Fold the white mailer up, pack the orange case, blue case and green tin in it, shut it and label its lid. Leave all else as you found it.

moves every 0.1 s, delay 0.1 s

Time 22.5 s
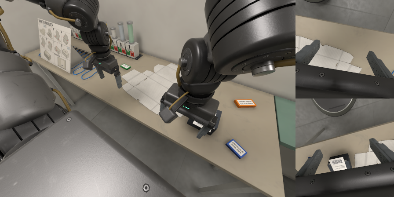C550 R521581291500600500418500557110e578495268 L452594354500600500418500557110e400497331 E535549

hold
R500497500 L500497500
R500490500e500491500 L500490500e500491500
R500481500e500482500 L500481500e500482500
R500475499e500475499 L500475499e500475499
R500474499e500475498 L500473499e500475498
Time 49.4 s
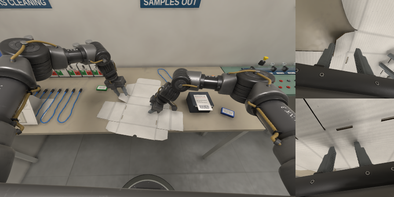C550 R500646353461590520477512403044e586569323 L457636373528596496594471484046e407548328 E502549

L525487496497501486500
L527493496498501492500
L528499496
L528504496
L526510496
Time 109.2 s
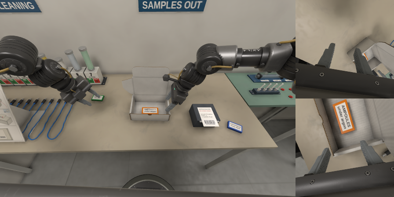C550 R525622342465594501512503599070e601539317 L431609338531592524569461561045e357537292 E502549

R564492485497507492500
R565493486497507492500 L500500500
R565496486497508493500
R565501486497508493500e534494470
R565506485498507492500
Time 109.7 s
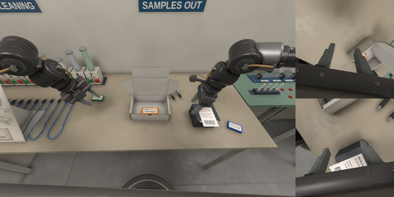C550 R557619335477597501525505597070e621533304 L431609338531592524569461561045e357537292 E502549

R564509486498507492500
R563511486498507492500
R564513487498508493500
R565514486499508492500e524505470
R564514486499508492500
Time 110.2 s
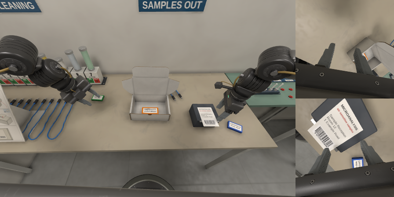C550 R589624329489599500538504592070e636534289 L431609338531592524569461561045e357537292 E502549

R561512486499507492500
R554510488500506494500
R542508491500505495500
R524505495
R509502498
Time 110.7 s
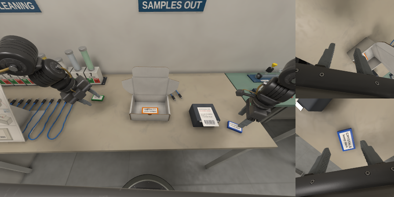C550 R615629323499600500548501588070e645538276 L431609338530592524569461561045e357537292 E502549

R501500500500500499500
hold
hold
R501518499
R503535498500499500500
